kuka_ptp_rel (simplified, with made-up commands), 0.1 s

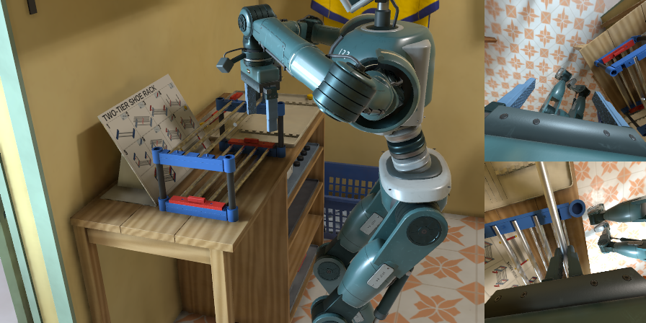R joints 84 59 -74 125 94 -102 -12, 365 -227 223, 0 -1 -100, -98 22 0, 11. L joints 146 70 -114 127 -57 103 -95, 300 280 352, -1 0 -100, 48 -88 0, 110. Torso joints 381. Base. Camera 146 1434 784, 16 -89 -42, -99 -15 -5

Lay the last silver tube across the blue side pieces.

R: PTP_REL {A1 0.02, A2 -0.19, A3 -0.01, A4 -0.10, A5 -0.01, A6 -0.02, A7 0.09}
R: GRIP(0.4)
